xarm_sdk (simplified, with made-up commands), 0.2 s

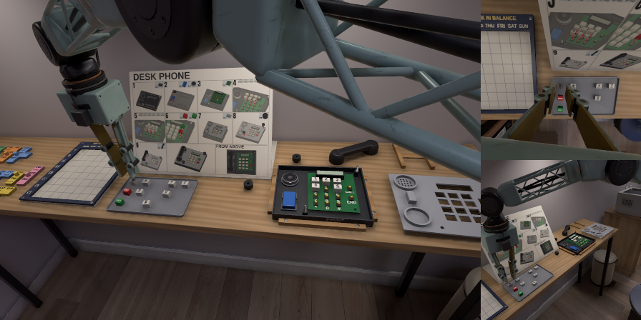R 947 -602 69, -2 0 -100, -99 14 2, 26. Camera 480 -83 520, 21 -77 -61, -98 -18 -11
arm.set_servo_cartesian([947.4, -602.2, 68.6, 179.0, 0.0, -98.0])
arm.set_gripper_position(126)

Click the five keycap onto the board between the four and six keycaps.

arm.set_servo_cartesian([947.7, -604.5, 60.6, 180.1, 0.1, -98.1])
